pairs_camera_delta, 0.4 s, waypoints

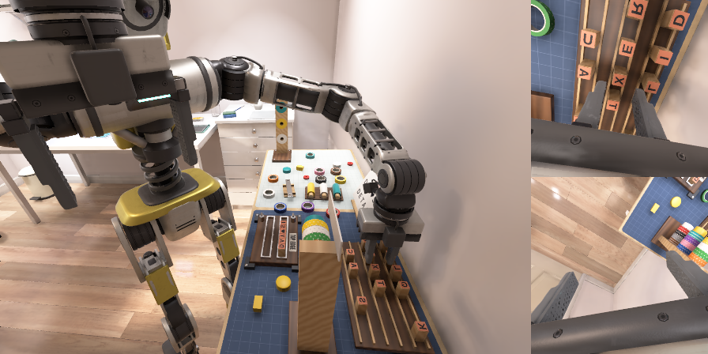R -137 -6 254, 5 86 51, 78 -36 52, 110. L 254 179 541, 6 86 51, 99 1 -12, 34. Base. Camera 526, -5 -86 -51

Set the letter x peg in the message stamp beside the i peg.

R: position x=+0 y=+0 z=+0 | L: position x=+2 y=+36 z=+22 rotation rx=+0.0 ry=+0.1 rz=+0.0 | base forward=+0 left=+0 turn_left=+0.0
